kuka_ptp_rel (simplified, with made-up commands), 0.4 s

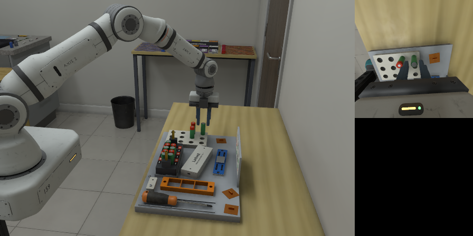R joints -44 57 68 0 55 134, 548 472 893, 0 -1 -100, 100 1 0, 28. Torso joints 548. Base. Camera 613 -664 1440, -13 90 -42, 99 15 0

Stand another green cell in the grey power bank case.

GRIP(13.7)
